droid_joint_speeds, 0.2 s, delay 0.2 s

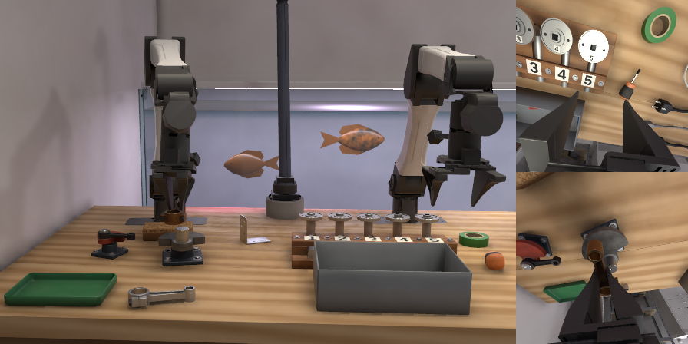R joints 11 2 107 56 94 14, 359 -243 100, 27 -3 -96, 7 100 -1, 16. L joints 0 25 72 83 89 -2, 399 297 128, 0 -1 -100, 4 100 -1, 75. Camera 1541 -118 387, -98 3 -17, 3 100 0

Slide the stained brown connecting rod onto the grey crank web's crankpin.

[0.12, -0.06, 0.19, -0.12, 0.02, 0.11, 0.92, 0.00, 0.00, 0.00, 0.00, 0.00, 0.00, 0.00]
